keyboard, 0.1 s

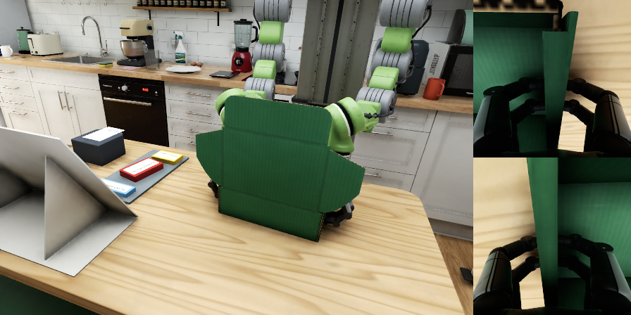R 0 448 666, 0 100 0, 91 0 -41, 4, tips 18 -11 130, 18 9 131, -18 9 130, -18 -11 130. L 220 443 570, -6 99 -13, 91 0 -41, 9, tips 19 13 127, 18 -13 126, -18 -10 127, -18 11 127. Base. Camera 1309, 1 44 90, 100 -3 0

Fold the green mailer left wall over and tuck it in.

R> x4 L> x9 index 0 0 1 middle 0 1 -1 ring 0 -1 -1
